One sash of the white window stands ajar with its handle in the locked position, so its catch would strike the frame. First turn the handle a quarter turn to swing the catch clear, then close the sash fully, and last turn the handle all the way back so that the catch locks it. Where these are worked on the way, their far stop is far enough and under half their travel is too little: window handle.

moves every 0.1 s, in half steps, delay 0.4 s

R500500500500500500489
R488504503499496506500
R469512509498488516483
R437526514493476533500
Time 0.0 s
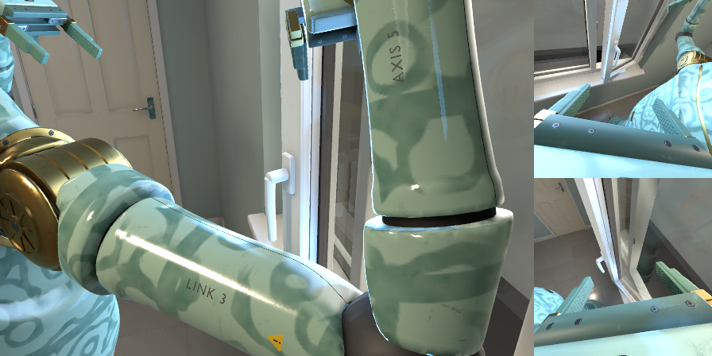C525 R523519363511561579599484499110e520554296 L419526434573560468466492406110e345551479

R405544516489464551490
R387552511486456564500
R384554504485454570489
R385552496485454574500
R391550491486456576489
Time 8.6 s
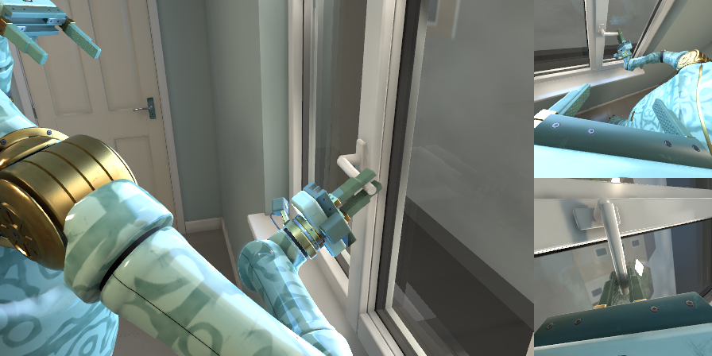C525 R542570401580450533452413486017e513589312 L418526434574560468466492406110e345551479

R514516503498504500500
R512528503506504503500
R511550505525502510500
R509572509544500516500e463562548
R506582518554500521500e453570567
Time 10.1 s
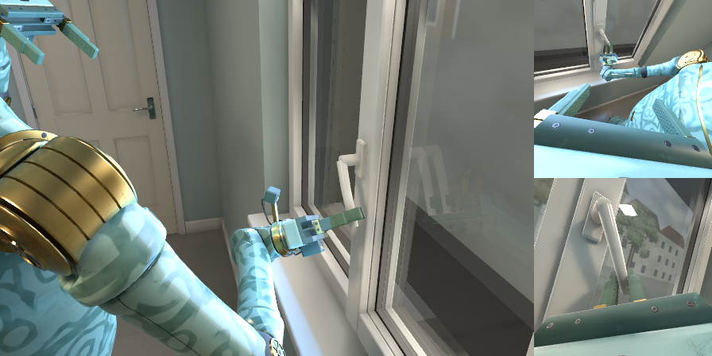C525 R539592411591463481466461415017e492612348 L418525432574560468466492406110e345551479

R496506543523496508500
R500504536515496507500
R499502534511496505500
R499502532
R499502532
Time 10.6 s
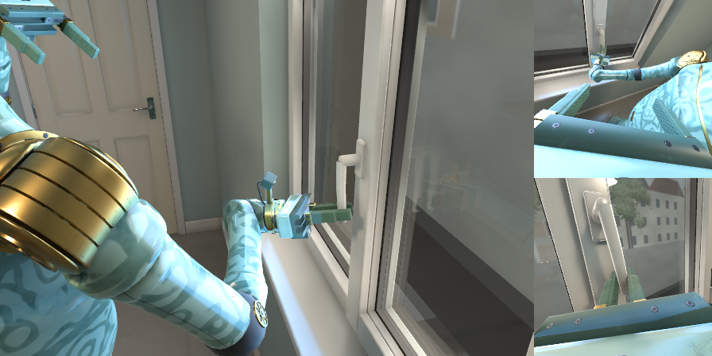C525 R537596421594483470469496405016e486610365 L418525432574560468466492406110e345551479

hold
hold
hold
R502500518496496500529
R501498508
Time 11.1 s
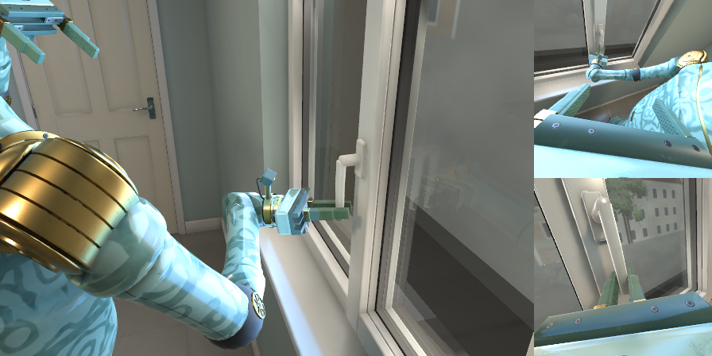C525 R536597423594487469469502405016e485609369 L418525432574560468466492406110e345551479

R496500502496498500500
R483500492496500498524
R453504497
R423510512500498500525
R404512528
R399514538500500500515
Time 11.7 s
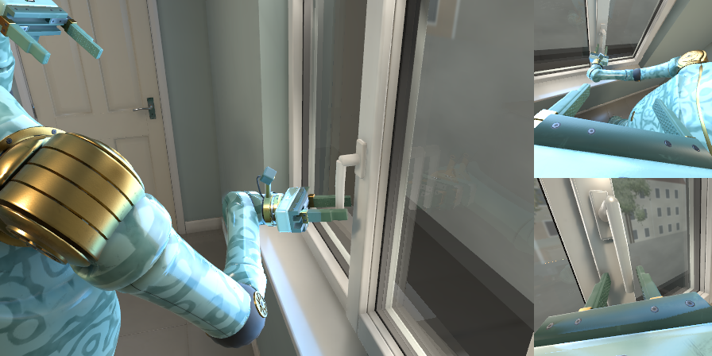C525 R536597425595487470470500405045e485610368 L419526436573560468466491406110e345551479

R411514535
R434510523
R465504508
hold
hold
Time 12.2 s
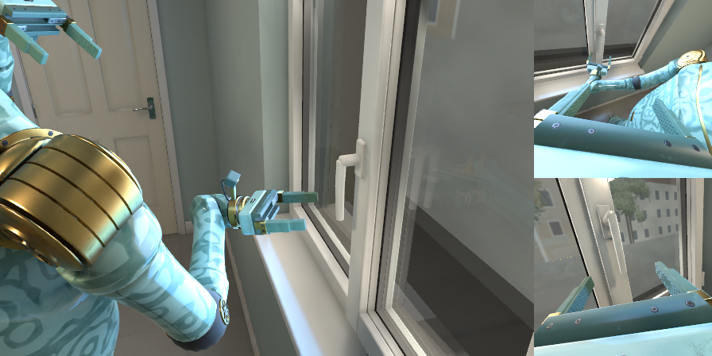C525 R516600429595486471470500405110e468613372 L418526434573560468465492406110e345551479

hold
hold
hold
hold
R498500500
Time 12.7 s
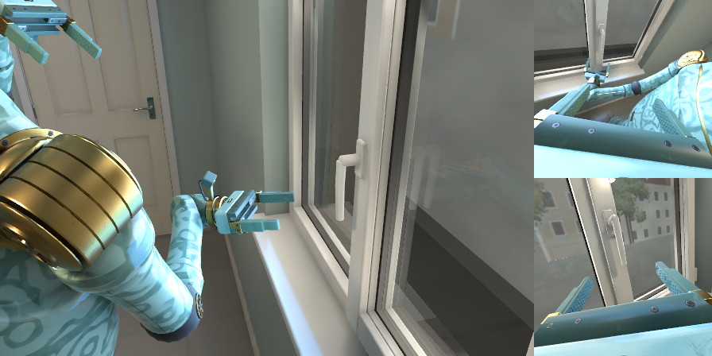C525 R507601431594486470470500405110e460613375 L419526434573560468466492406110e345551479

hold
hold
hold
hold
hold
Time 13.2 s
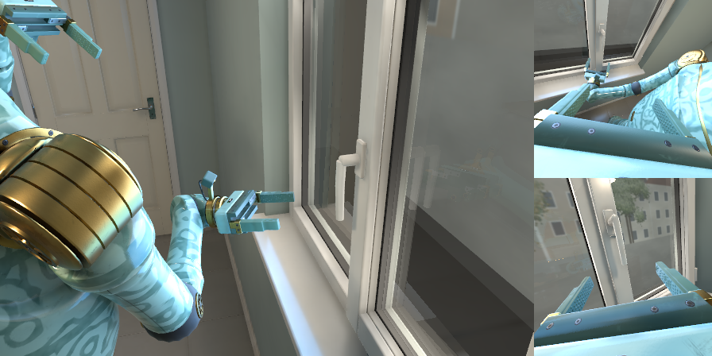C525 R507601432595486470470499405110e460613375 L418526434573560468466492406110e345551479

hold
hold
hold
hold
hold
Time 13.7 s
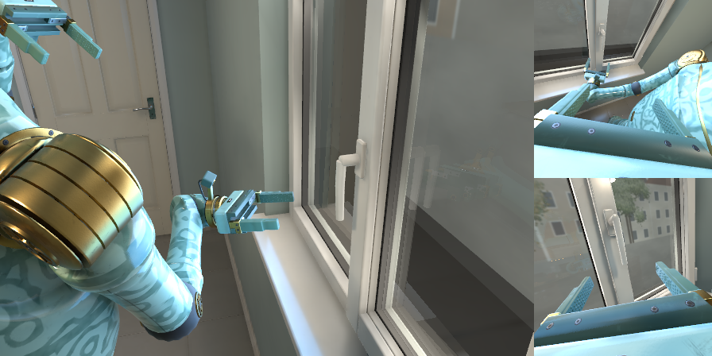C525 R507601432595486470470500405110e460613375 L418526434573560468466492406110e345551479

hold
hold
hold
hold
hold
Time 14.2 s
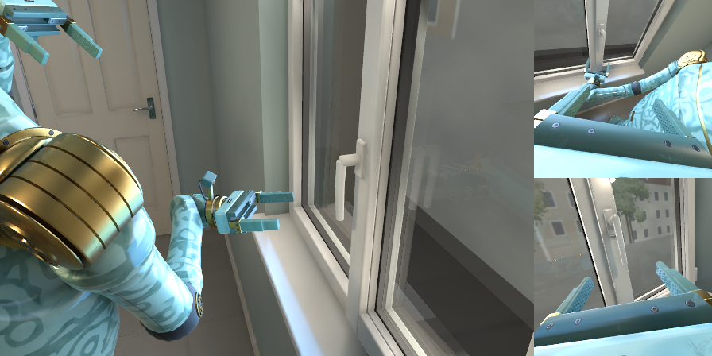C525 R507601432595486470470499405110e460613375 L418526434573560468466492406110e345551479

done
